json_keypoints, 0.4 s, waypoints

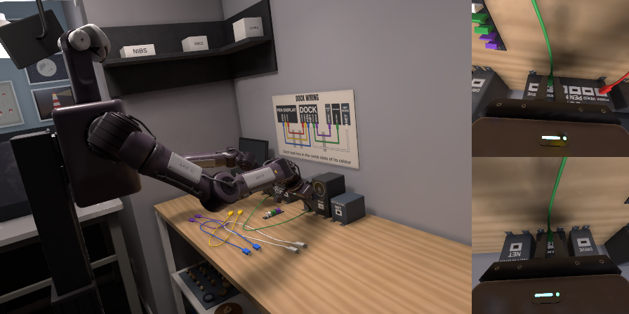R 733 -122 52, 52 0 -85, 0 100 0, 11. L 728 133 52, 52 0 -86, -1 100 0, 11. Base. Camera -34 -1032 554, 45 87 -22, 86 -49 -15
{"right": {"points": [669.8, -121.9, 154.2, 732.7, -137.6, 52.0, 732.6, -106.8, 51.9]}, "left": {"points": [666.2, 132.5, 154.2, 728.2, 148.2, 51.5, 728.4, 117.4, 51.5]}, "base": [0.0, 0.0, 0.000]}

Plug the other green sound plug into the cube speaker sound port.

{"right": {"points": [680.6, -123.0, 154.5, 742.7, -132.7, 51.8, 742.6, -112.7, 51.8]}, "left": {"points": [678.0, 131.7, 153.5, 740.8, 141.6, 51.2, 740.8, 121.6, 51.2]}}
